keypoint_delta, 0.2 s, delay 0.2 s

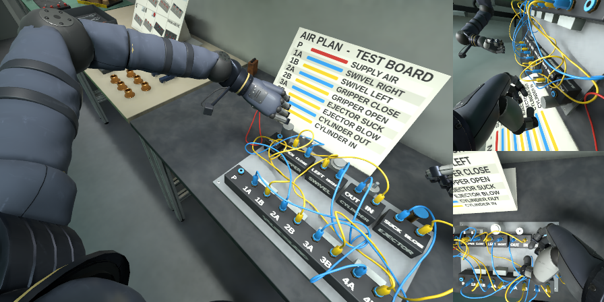R 370 345 236, -76 63 16, 64 71 27, 7, tips 17 32 107, 18 63 107, 7 44 74, -10 40 66, -22 39 60. L 150 409 493, 60 70 38, -60 8 80, 14, tips 17 -27 106, 17 -67 107, 6 -43 75, -10 -40 66, -21 -39 60. Base. Head 26 49. Camera 528, 0 75 66, 100 0 0

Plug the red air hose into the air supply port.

R500500500t500500500i500500500m500500500r500500500l500500500 L499518573413543492438544506t500501500i500500500m500500500r500501499l500500500 B500500500
